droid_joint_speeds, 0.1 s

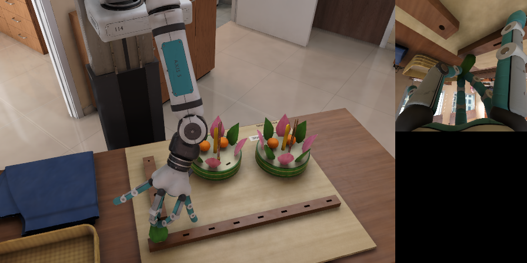R joints 3 65 83 -71 34 77, 714 -163 90, 26 -54 -80, 89 -19 42, 7, tips 0 -10 145, 107 -35 134, 7 9 145, -7 10 145, -107 -34 135. Torso joints 871. Base. Camera 1191 -288 818, -67 34 -67, 46 89 -1

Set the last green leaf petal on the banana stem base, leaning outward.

[0.00, 0.00, 0.00, 0.00, 0.00, 0.00, 1.00, 0.000, 0.015, -0.004, 0.000, 0.000, 0.000, 0.000, 0.000, 0.000, 0.006, -0.009, -0.005, 0.000, 0.000, 0.000, 0.000, 0.000, 0.000, 0.00]
